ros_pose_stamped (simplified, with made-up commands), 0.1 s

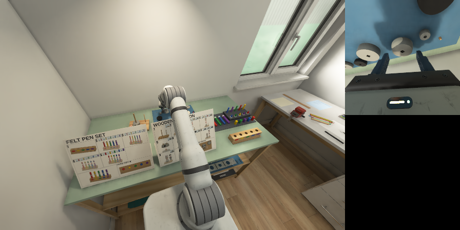R 832 -80 49, 43 -17 -89, 36 93 -1, 65. Base. Camera 2 124 755, 70 -23 -68, -31 -95 0
pose: {position: {x: 0.8324, y: -0.0799, z: 0.0492}, orientation: {x: 0.176, y: 0.955, z: -0.047, w: 0.235}}
gripper: {position: 0.0654}
base: {forward: 0.0000, left: 0.0000, turn_left: 0.000}

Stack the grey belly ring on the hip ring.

pose: {position: {x: 0.8328, y: -0.0784, z: 0.0311}, orientation: {x: 0.180, y: 0.954, z: -0.049, w: 0.234}}
